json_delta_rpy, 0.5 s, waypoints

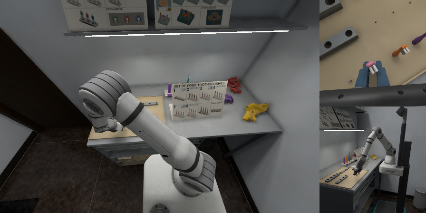R 412 390 60, 47 -23 -85, -44 -90 0, 13. Base. Camera 0 145 759, 63 -4 -77, -7 -100 0

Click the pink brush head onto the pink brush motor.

{"arm": {"position": {"x": 47.2, "y": -43.3, "z": 90.0}, "rotation": {"roll": -0.1, "pitch": 0.0, "yaw": -0.1}, "grip": 0.00}}
